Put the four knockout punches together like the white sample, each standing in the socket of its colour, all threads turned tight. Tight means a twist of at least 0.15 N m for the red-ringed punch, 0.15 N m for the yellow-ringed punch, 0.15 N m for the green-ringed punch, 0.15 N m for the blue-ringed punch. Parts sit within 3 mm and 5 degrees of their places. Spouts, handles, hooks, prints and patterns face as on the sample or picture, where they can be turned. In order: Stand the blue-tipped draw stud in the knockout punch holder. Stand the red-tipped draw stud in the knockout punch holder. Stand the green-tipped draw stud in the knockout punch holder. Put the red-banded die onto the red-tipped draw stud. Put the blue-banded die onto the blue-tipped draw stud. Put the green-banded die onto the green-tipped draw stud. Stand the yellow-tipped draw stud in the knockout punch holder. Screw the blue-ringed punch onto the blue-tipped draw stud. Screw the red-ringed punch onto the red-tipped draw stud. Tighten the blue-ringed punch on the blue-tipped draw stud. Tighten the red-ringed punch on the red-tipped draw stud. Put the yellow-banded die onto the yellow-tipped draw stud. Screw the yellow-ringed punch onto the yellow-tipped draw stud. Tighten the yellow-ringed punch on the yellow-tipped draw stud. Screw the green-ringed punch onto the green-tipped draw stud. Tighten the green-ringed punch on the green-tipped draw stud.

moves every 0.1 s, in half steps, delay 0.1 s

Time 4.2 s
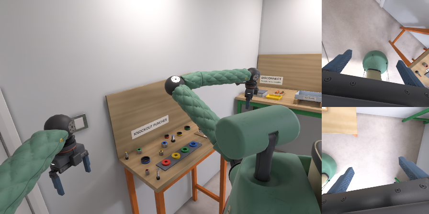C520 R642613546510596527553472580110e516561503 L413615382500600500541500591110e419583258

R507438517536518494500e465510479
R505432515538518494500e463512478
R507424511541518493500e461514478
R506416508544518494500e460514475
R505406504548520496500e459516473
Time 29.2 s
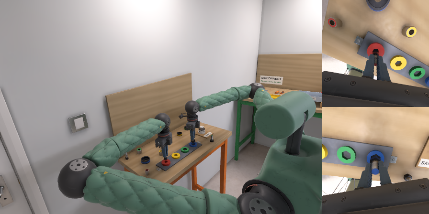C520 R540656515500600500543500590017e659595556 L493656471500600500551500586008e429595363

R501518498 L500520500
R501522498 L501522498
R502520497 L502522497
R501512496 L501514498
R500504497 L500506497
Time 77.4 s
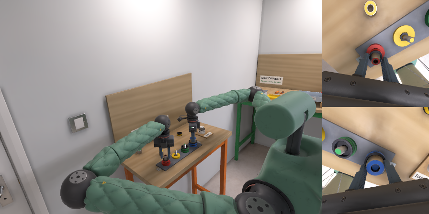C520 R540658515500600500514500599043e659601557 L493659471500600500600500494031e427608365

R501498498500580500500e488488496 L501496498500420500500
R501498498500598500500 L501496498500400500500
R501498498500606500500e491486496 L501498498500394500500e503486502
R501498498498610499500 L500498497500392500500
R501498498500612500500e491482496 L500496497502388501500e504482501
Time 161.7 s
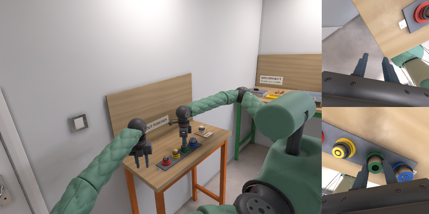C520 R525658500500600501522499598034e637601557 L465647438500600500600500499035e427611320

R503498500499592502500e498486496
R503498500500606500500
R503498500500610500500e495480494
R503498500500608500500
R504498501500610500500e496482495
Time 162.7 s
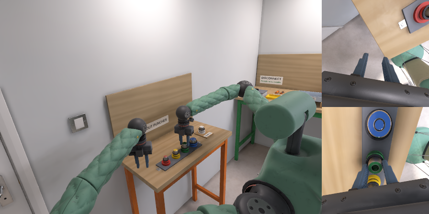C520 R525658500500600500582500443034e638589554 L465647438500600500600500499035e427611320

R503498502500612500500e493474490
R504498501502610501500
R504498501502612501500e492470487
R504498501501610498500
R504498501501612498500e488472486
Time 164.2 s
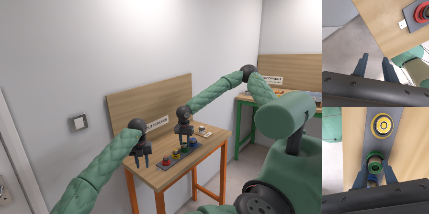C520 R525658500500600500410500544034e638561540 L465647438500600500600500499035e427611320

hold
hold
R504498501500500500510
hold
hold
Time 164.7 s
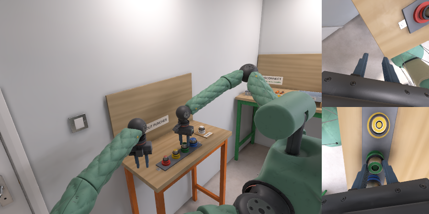C520 R525658501500600500412500548044e637559539 L465647438500600500600500499035e427611320

hold
R501498498502494501500
R501498498500466500500
R503498500500434500500
R504498501500412500500e496542525
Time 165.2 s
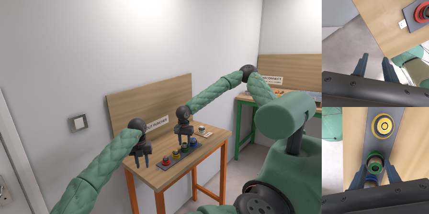C520 R525658500500600500405500532044e637561540 L465647438500600500600500499035e427611320

R503498500500398500500
R501498498499390502500e494546525
R503498500499390502500
R503496500500390500500
R503498500500388500500e493544520
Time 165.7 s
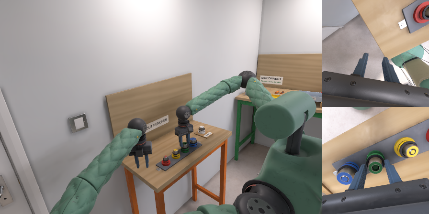C520 R525658501500600500421500438044e638571546 L465647438500600500600500499035e427611320

R503498500500390500500
R503498500500392500500e492538517
R503498500500392500500
R503498500499392502500e494538515
R503498500499392502500
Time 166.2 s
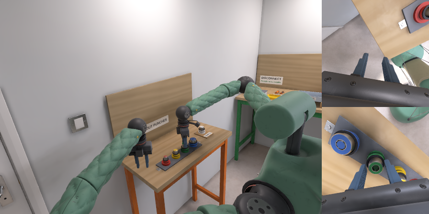C520 R525658500500600500514500401044e638581551 L465647438500600500600500499035e427611320

R503496500500392500500e492532511
R503498500500390500500
R503496500500388500500
R503498500500388500500e492534511
R503498500500390500500
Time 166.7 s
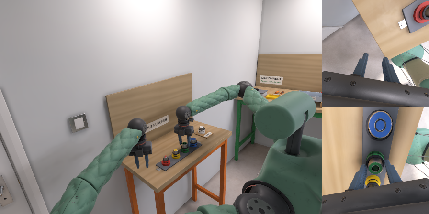C520 R525658501501600500593500462044e638590554 L465647438500600500600500499035e427611320

R503498500500390500500e491530508
R503498500500390500500
R503496500500390500500e491530508
R503498500500388500500
R503498500500390500500e492528507
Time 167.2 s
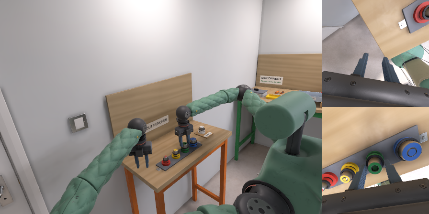C520 R525658501500600500580499561044e638597556 L465647438500600500600500499035e427611320

R503498500500392500500
R503496500500404500500e494522505
R503498500500420500500
R503498500500454500500
hold
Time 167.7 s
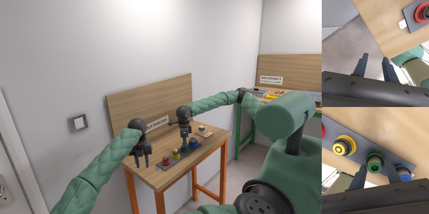C520 R525658501500600500504500600044e637602557 L465647438500600500600500499035e427611320

R503498500500498500500
hold
hold
R503496500500500500460
R503496500500500500460
R503498500500500500460
R503498500
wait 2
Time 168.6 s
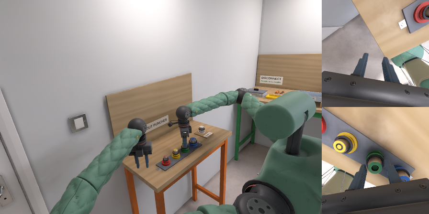C520 R525658500500600500501500600044e637603558 L465647438500600500600500499035e427611320

R503498500500500500490
R503498500500500500490
R503498500500506500490
R503498500499536502500
R503498500500572500500e497488498
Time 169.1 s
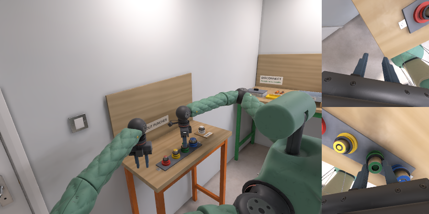C520 R525658500500600500507500600034e637603558 L465647438500600500600500499035e427611320

R503498500500594500500
R502498501502604501500e496482495
R502498501500608500500
R502498501500610500500e496480495
R502498501502610501500
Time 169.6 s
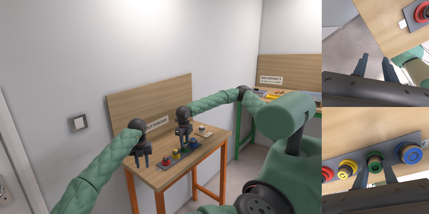C520 R525658500501600499584500554034e637598556 L465647438500600500600500499035e427611320

R503498502502610501500e493480492
R503498502502610501500
R503498502500608500500e494476491
R503498502500612500500
R504498501503612500500e490474490
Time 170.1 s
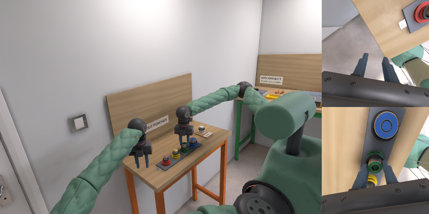C520 R525658500500600499589499454034e638591554 L465647438500600500600500499035e427611320

R504498501503608500500
R504498501501610498500e493472490
R503498502500612500500
R504498501501612498500e490470487
R504498501503612500500
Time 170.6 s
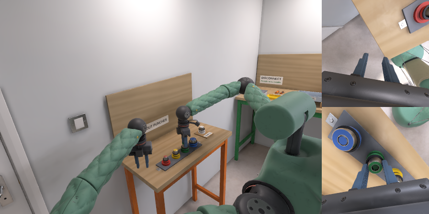C520 R525658500500600499505499400034e639583552 L465647438500600500600500499035e427611320

R504498501503608500500e491468486
R504498501501610498500
R504498501501610498500e488466483
R504498501501612498500
R504498501501610498500e486462479
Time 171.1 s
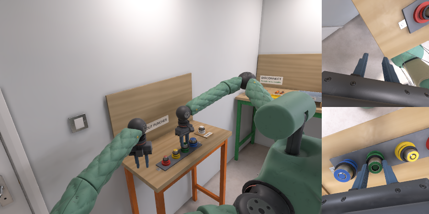C520 R524658500500600499416499445034e639573547 L465647438500600500600500499035e427611320

R504498501501610498500
R504496501501608498500
R504496501501602498500e482460477
R504496501501586498500
R503496500501552498500
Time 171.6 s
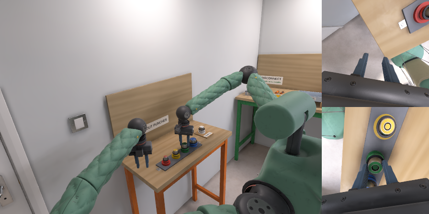C520 R525659500499600500408500540034e638562541 L465647438500600500600500499035e427611320

hold
hold
hold
R504496501500500500510
hold
hold
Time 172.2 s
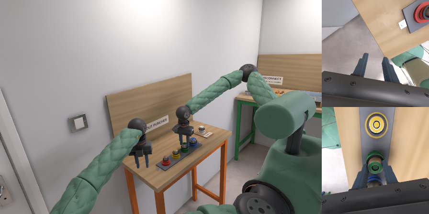C520 R525659500500600500415500553034e637559540 L465647438500600500600500499035e427611320

hold
R503498500500494500500
R501498498500464500500
R503498500500432500500
R503498500500408500500e495542524
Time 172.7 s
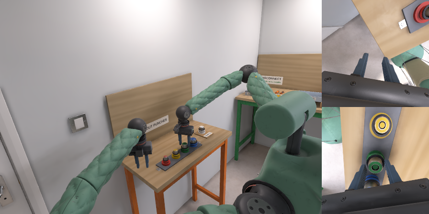C520 R525658500500600500407500536044e637561541 L465647438500600500600500499035e427611320

R503498500500396500500
R501498498499388502500e495546524
R503498500499390502500
R503498500502390501500
R503498500502390501500e493542520
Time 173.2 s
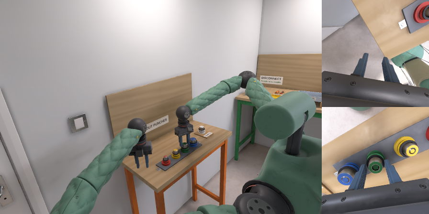C520 R525658501500600500419500441044e638571546 L465647438500600500600500499035e427611320

R503498500500390500500
R503498500500390500500e492540517
R503498500500390500500
R503498500500390500500e491540516
R503498500500388500500e492536514
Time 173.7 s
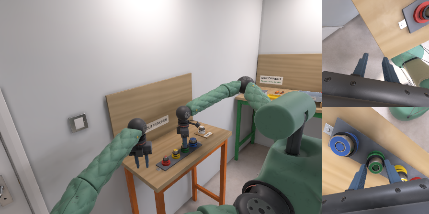C520 R525658500500600500510500400044e638581551 L465647438500600500600500499035e427611320

R503498500500390500500
R503498500498388499500e489536512
R503498500498388499500
R503498500500392500500e494530511
R503498500499392502500
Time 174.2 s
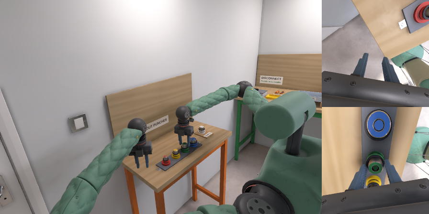C520 R525659501501600500591499458044e638590554 L465647438500600500600500499035e427611320

R503496500499388502500e493534510
R503498500500388500500
R503498500500388500500e490528507
R503498500500390500500
R503496500500392500500e491528506
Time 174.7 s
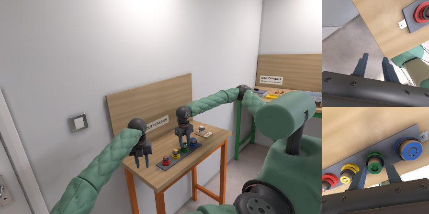C520 R525658501500600500581500558044e638597556 L465647438500600500600500499035e427611320

R503498500500392500500
R503498500500402500500e489524504
R503498500500414500500
R501498498500450500500
hold
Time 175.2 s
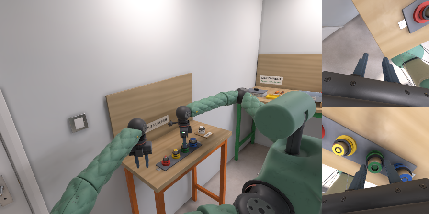C520 R525658500500600500506500600044e637602558 L465647438500600500600500499035e427611320

hold
hold
R504496501500500503460
R504496501499500502460
R503498500500500500460
R501498498500500500464
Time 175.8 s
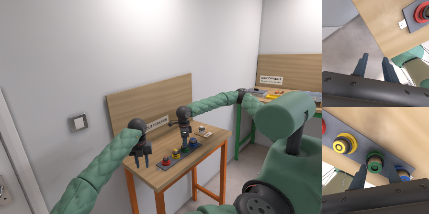C520 R525658501500600500503500600036e637603558 L465647438500600500600500499035e427611320

hold
hold
R503498500500520500500
R503498500500554500500e497490498
R503498500500582500500
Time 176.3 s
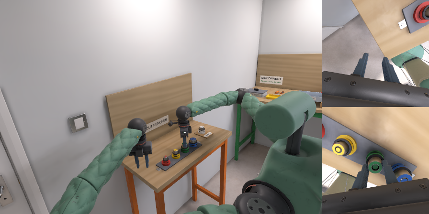C520 R525658500500600500515500599034e637603558 L465647438500600500600500499035e427611320

R503498500500598500500e495486496
R502498501500608500500
R502498501502610501500e496482495
R502498501502610501500
R502498501502608501500e496480495
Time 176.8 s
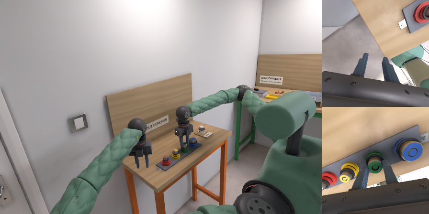C520 R525658500501600500589500545034e637597556 L465647438500600500600500499035e427611320

R503498502502610501500
R503498502502610501500e498476493
R503498502500612500500
R504498501500612500500e494476491
R504498501502610501500
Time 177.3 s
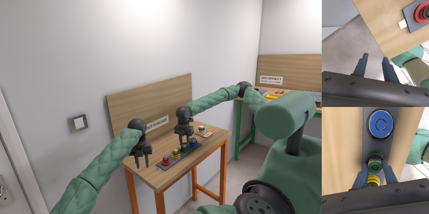C520 R525658500500600499584499446034e638591554 L465647438500600500600500499035e427611320

R504498501503612500500e493472490
R503498502501612498500
R503498502501612498500e491472488
R504498501502608501500
R504498501503610500500e491468486
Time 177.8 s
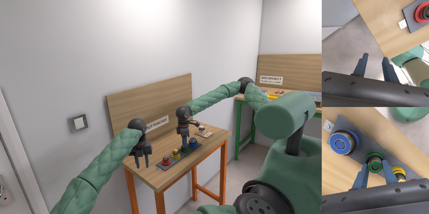C520 R524659500500600499494499400034e638582551 L465647438500600500600500499035e427611320

R504498501501608498500
R504498501501612498500e486468485
R504498501501612498500
R504498501501610498500e487462480
R504498501501610498500
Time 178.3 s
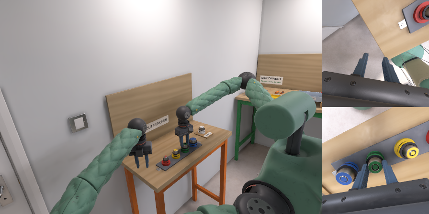C520 R524659500499600499411499455034e639573547 L465647438500600500600500499035e427611320

R504498501501612498500
R504498501501604498500e482462477
R504498501501594498500
R504498501501568498500
R503498500501532498500
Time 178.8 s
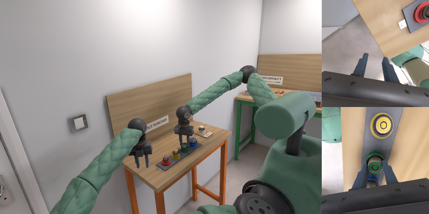C520 R525659501499600500411500546034e638562541 L465647438500600500600500499035e427611320

hold
hold
hold
R504498501500500500510
hold
hold
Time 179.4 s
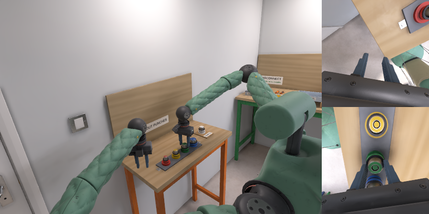C520 R525659501500600500415500553044e637560540 L465647438500600500600500499035e427611320

hold
R501496498500480500500
R501496498500442500500
R503498500500414500500e495540524
R504500501500398500500
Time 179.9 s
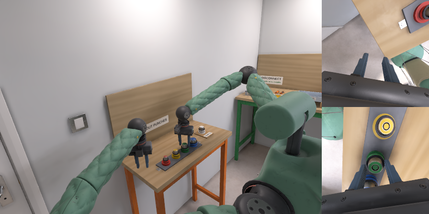C520 R525659500500600500404500527044e637563542 L465647438500600500600500499035e427611320

R503498500499390502500e496546525
R503498500499390502500
R501496498500390500500
R503498500500388500500e490542520
R503498500500390500500
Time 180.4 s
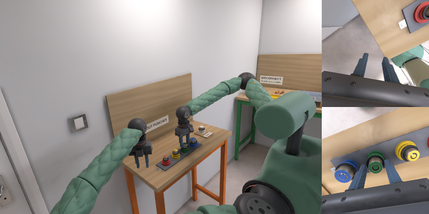C520 R525659500500600500428500431044e638574548 L465647438500600500600500499035e427611320

R503498500499392502500
R503498500499390502500e494540515
R503498500500388500500
R503498500502390501500e489536512
R503498500500390500500
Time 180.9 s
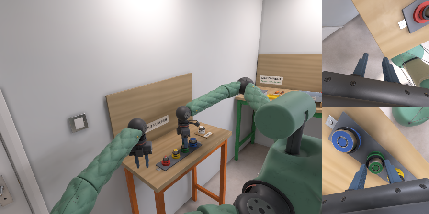C520 R525659500501600500523500403044e638583552 L465647438500600500600500499035e427611320

R503498500500388500500e492534511
R503498500499390502500
R503498500500392500500e494530511
R503498500500392500500
R501496498500388500500e490534510
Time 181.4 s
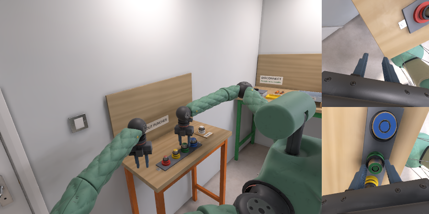C520 R525659501500600500596500470044e638591554 L465647438500600500600500499035e427611320

R503498500500388500500
R503498500500390500500e492526507
R503498500500392500500
R503496500500390500500
R503498500500388500500e492528507
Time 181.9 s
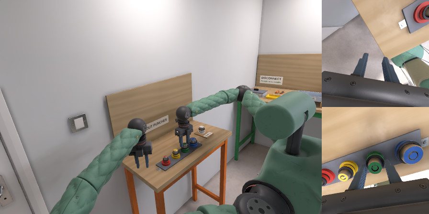C520 R525659500500600500573500568044e638598556 L465647438500600500600500499035e427611320

R503498500500396500500
R503498500500400500500
R503498500500428500500e490518503
R503498500500466500500
hold
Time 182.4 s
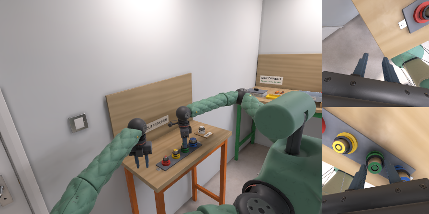C520 R525659501500600500499500600044e637604558 L465647438500600500600500499035e427611320

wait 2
R503498500500500500460
R503498500500500500460
R503498500500500500460
R503496500500500500466
hold
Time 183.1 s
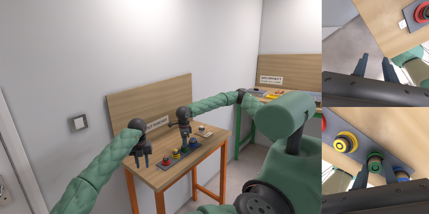C520 R525659500500600500498500600034e637603558 L465647438500600500600500499035e427611320

hold
R503496500500522500500
R503496500502560501500
R503498500502590501500e500484497
R502496501500604500500
R503496502500608500500e498482496
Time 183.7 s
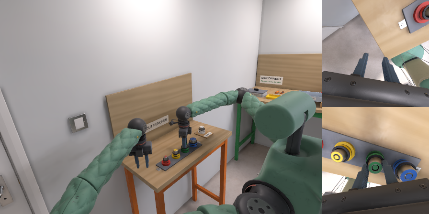C520 R525659500500600500538500593034e637601557 L465647438500600500600500499035e427611320

R503496502500610500500
R503496502502608501500e496482495
R503496502502608501500
R503496502502612501500e496476492
R503496502501610498500
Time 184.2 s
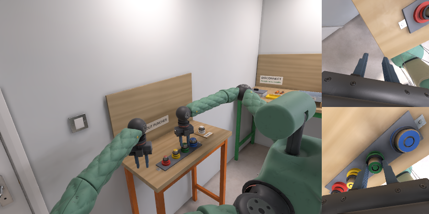C520 R525659500500600499599500515034e638596556 L465647438500600500600500499035e427611320

R504496501501610498500e492474491
R504498501501610498500
R504498501503610500500e492474491
R504496501501612498500
R504496501500612500500e493474490
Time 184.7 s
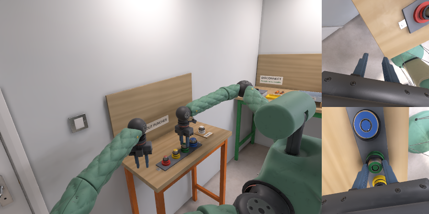C520 R525659500500600500563500423034e638588553 L465647438500600500600500499035e427611320

R504496501500612500500
R504496501503610500500e492470487
R504496501501610498500
R504496501501610498500e489468484
R504496501501608498500
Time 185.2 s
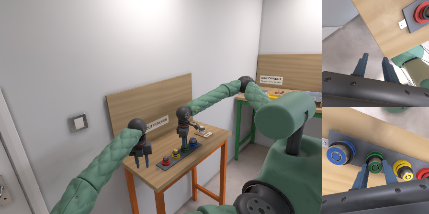C520 R525659500500600499463499407034e639580550 L465647438500600500600500499035e427611320

R504496501501612498500e488464483
R504496501501610498500
R504496501501610498500e484464481
R504496501501610498500
R504496501501606498500e482460477
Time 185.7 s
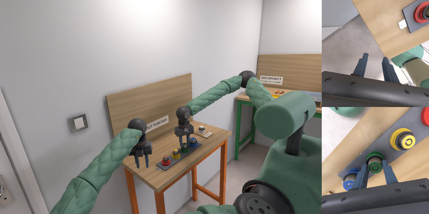C520 R525659500499600499401499485034e638570546 L465647438500600500600500499035e427611320

R504496501501602498500
R504496501501578498500
R504496501501534498500
hold
hold
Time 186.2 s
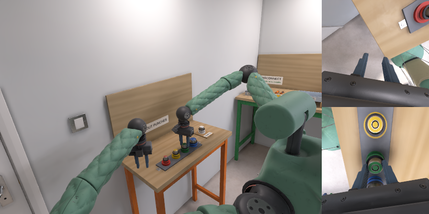C520 R525659500500600500417500556034e637561541 L465647438500600500600500499035e427611320

R503496500500500500510
hold
hold
hold
R503498500500492500500
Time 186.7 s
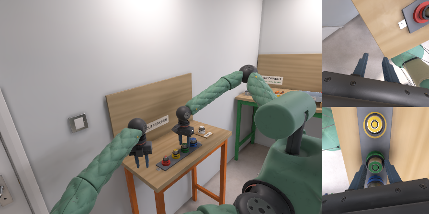C520 R525659500500600500417500556044e637561541 L465647438500600500600500499035e427611320

R503498500500460500500
R503498500500422500500e494534518
R503498500500400500500
R503498500500394500500
R503498500500390500500e495546526
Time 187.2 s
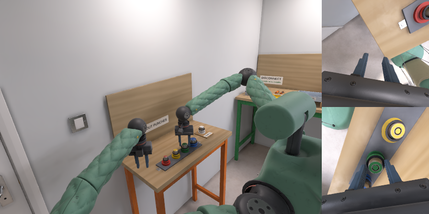C520 R525659500500600500400500499044e638566544 L465647438500600500600500499035e427611320

R503498500500390500500
R503498500499390502500e493544520
R503498500499390502500
R504498501502390501500e495540516
R503498500500390500500
